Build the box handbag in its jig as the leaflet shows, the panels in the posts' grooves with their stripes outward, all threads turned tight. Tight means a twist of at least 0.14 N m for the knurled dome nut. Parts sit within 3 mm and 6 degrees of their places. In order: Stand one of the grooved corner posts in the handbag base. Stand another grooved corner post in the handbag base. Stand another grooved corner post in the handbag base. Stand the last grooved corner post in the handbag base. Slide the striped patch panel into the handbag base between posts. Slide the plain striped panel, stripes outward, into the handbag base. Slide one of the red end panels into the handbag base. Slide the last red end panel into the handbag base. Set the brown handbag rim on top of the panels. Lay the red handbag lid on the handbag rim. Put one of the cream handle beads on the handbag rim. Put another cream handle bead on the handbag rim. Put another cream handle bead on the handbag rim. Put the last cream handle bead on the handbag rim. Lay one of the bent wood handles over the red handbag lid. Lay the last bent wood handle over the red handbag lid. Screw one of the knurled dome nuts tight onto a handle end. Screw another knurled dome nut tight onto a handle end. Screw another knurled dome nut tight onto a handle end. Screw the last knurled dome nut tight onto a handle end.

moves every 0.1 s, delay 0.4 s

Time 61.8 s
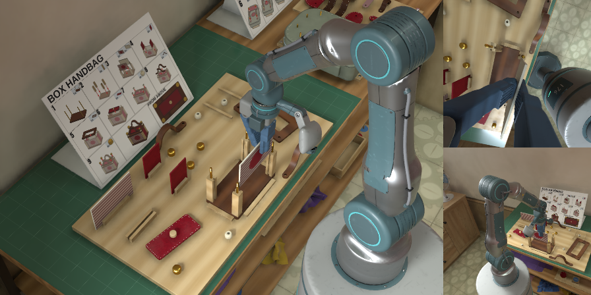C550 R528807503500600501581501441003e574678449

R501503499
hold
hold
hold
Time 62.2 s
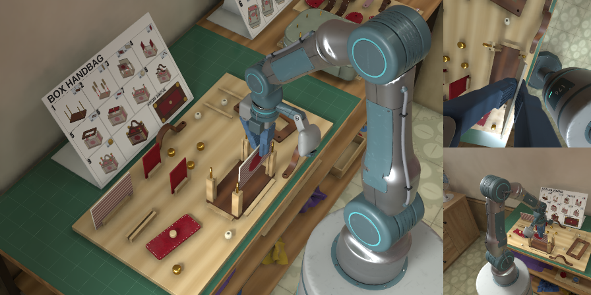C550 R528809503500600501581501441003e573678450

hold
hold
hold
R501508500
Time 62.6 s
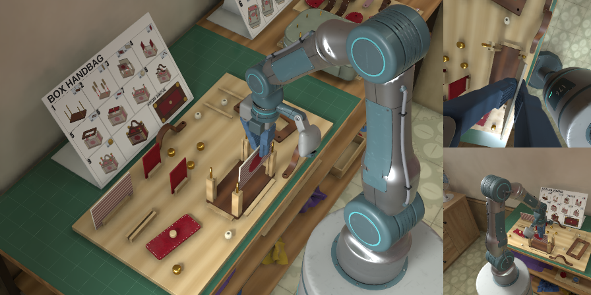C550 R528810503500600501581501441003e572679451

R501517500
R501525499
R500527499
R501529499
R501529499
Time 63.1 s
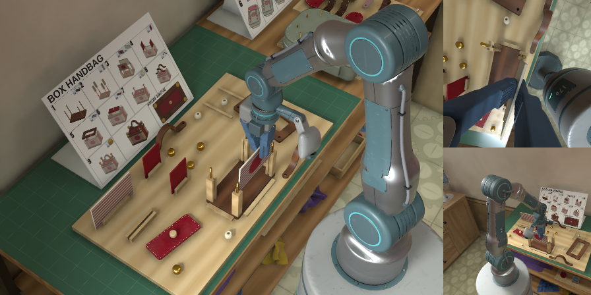C550 R528813503500600501581501441003e570679453

R501524499
R501518499
R501511499
R501508499
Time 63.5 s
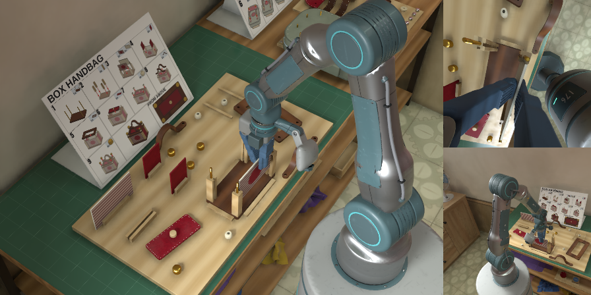C550 R528825503500600501581501441003e563683461

hold
hold
hold
R500500500500500501518
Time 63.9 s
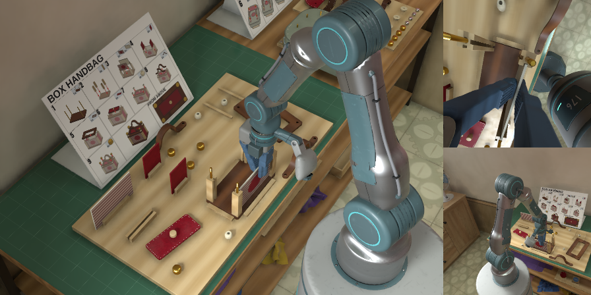C550 R528831503500600501581501441003e560685465

hold
hold
hold
R501499499
hold
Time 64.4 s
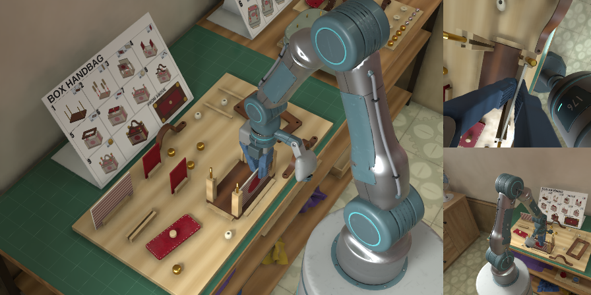C550 R528831503499600502581501441010e560685465

hold
hold
R502494498
R502489498
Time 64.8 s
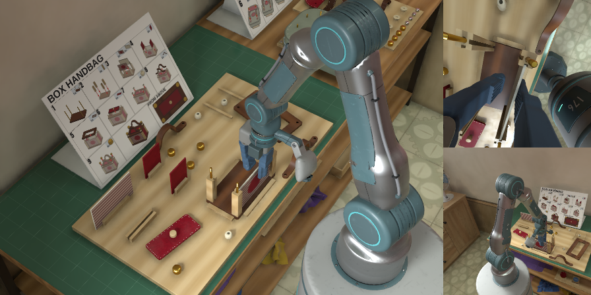C550 R528832503499600502581502441024e560685465

R502483498
R501478499
R500469499
R497462498
R489461497
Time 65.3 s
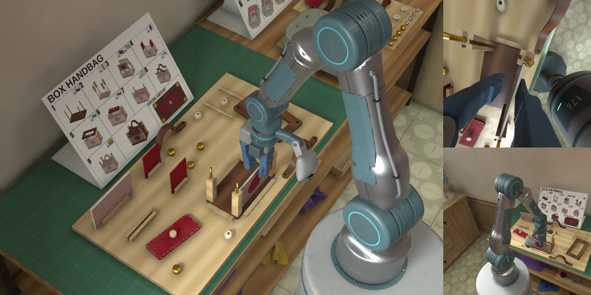C550 R528829502499600502581502441024e562683463

R479466496
R467472495499499499500
R457478494
R450485492
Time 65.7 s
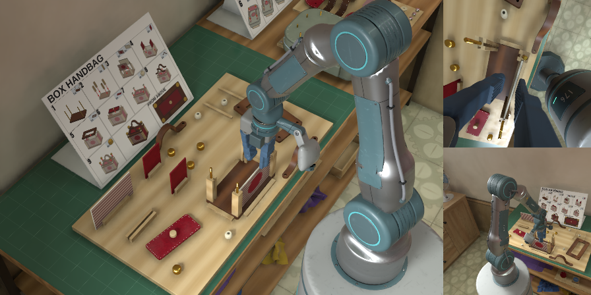C550 R528816502499600502581502441024e569679453

R447491491
R446496491
R445499491
R445503491
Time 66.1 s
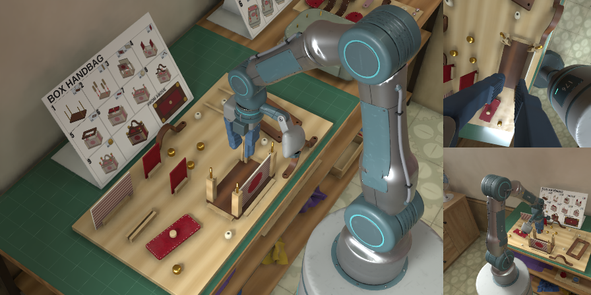C550 R513806500500600501581500442024e566680452

R446505491
R447508491
R447509492
R447511492
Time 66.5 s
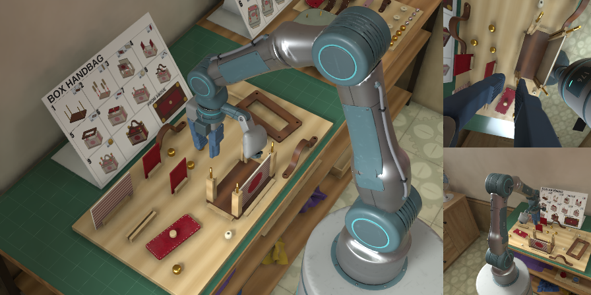C550 R491804497501600501581500442024e553684455

R447512492
R447514492
R449515492
R453516494
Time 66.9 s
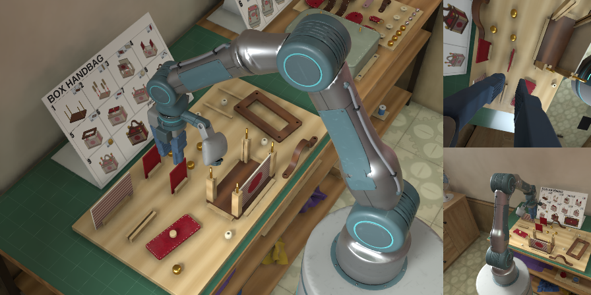C550 R470808494501600501581500442024e538692458

R459517495
R471515496
R484512498
R494507500
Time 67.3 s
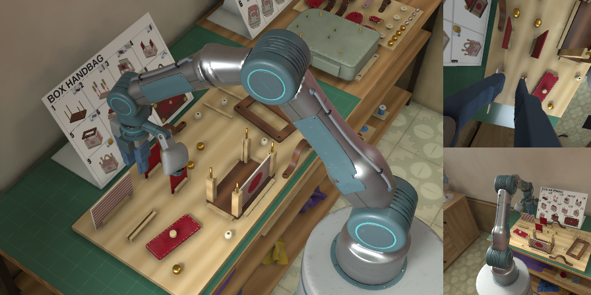C550 R448814491501600501581500442024e523703459

R499503500
R501501500
hold
hold
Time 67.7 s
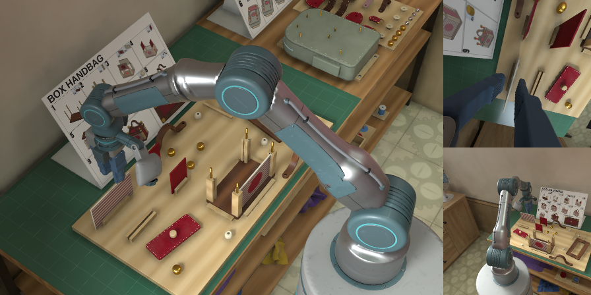C550 R437819490500600501581500442024e516710460

hold
hold
hold
hold
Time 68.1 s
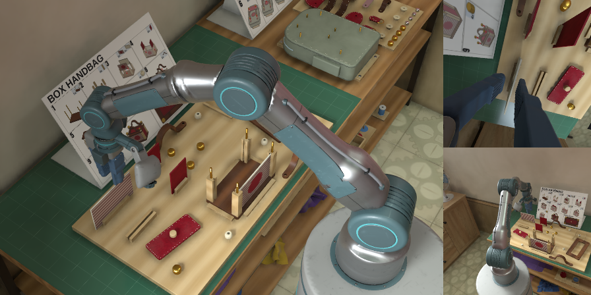C550 R437820490500600501581501442024e516710460

R502498500
R502498501
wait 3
R502506500
R502514500
R502521501
R501522501
R501520501
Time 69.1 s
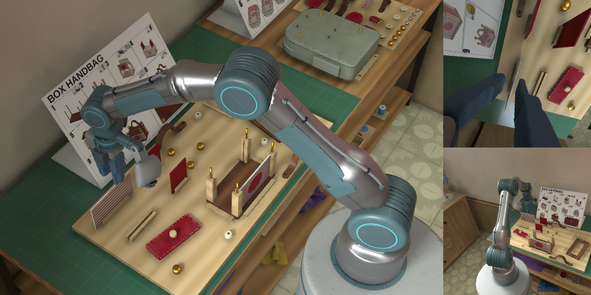C550 R437820490500600501581501442024e516710460

R501516500
R500510500500500501500
R500506501
R500502501
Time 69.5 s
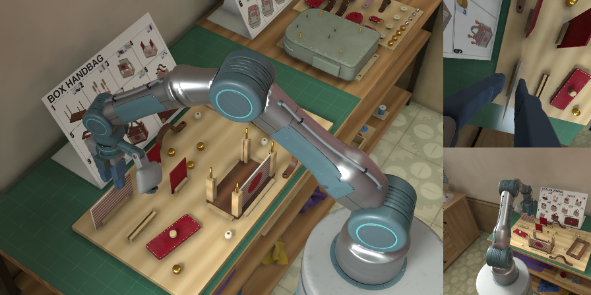C550 R437829490500600501581500442024e513714462

hold
hold
R502498500500500500476
hold
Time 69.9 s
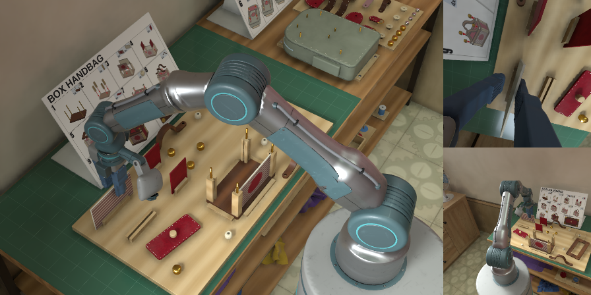C550 R437834491499600501581501442024e511716462

hold
hold
hold
hold
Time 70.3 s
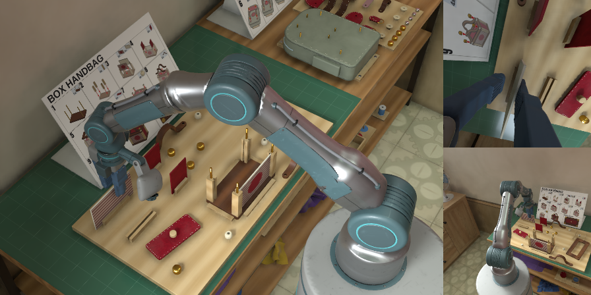C550 R437834491499600501581501442018e511716462

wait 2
R501490500
R501479500500502500500
R504466500500512500500
R509459501500525501500
R516455503500535500500
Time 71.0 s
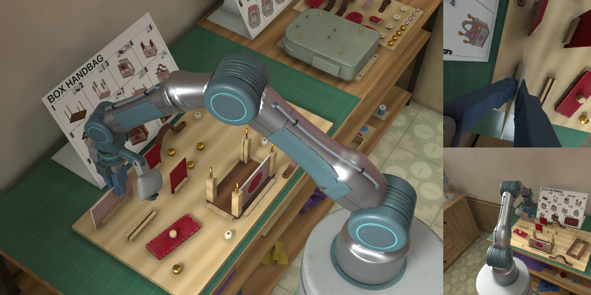C550 R437834491500600501581501442003e512715462

R523456505499541500500
R527461506499544500500
R530466506500545500500
R531471506500545499500
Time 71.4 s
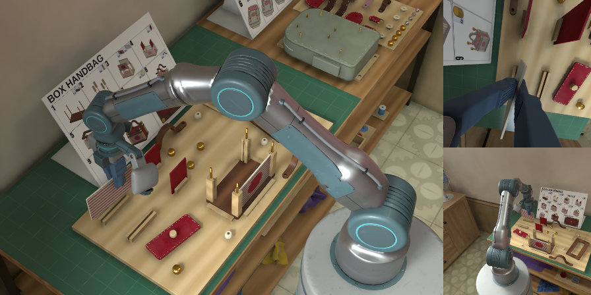C550 R439820491499600501566501425003e518707460

R532474506500545499500
R533477507499544500500
R534479507500544500500
R535481507500545500500
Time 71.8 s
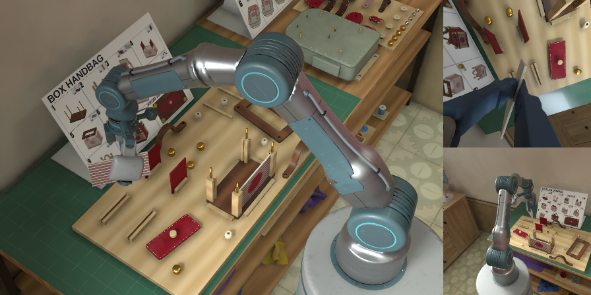C550 R449806493499600501511501401003e530697459

R535483507500545499500
R535485508500544499500
R536487508500544499500
R538488508500545500500
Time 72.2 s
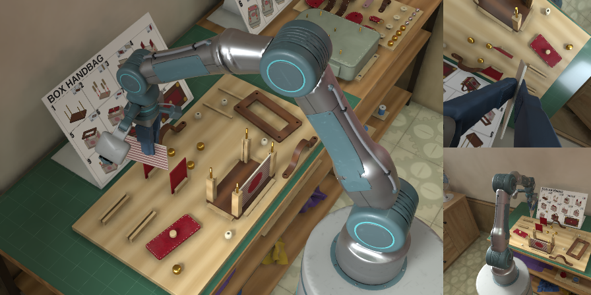C550 R462797496499600500450500413003e541690457

R540490508500545500500
R542493509500544500500
R543497509500544499500
R542503509500541499500
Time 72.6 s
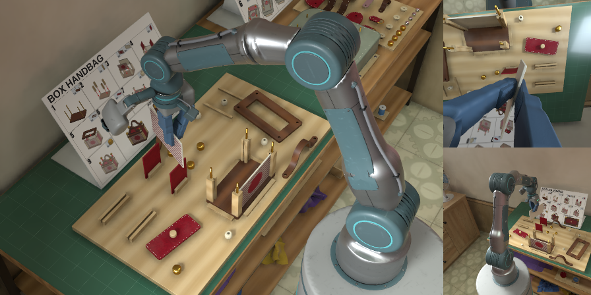C550 R476792499500600500409500459003e552685455

R539509508500536499500
R530517506501530499500
R520522504501523499500
R509523501501514499500
